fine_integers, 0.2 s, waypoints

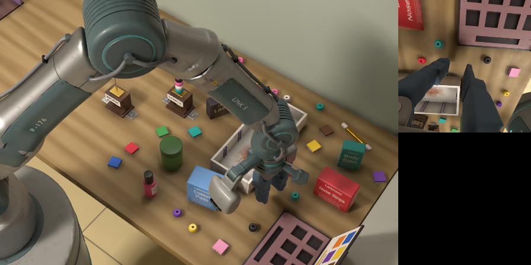R 463 -321 53, 0 -1 -100, -99 15 0, 32. Base. Camera -119 -652 1176, 44 39 -81, 66 -75 0
46252,-32050,5339,20467,-23812,115,3179,0,0,0

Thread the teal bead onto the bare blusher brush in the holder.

47485,-33117,6514,22637,-21770,96,3180,8,19,0
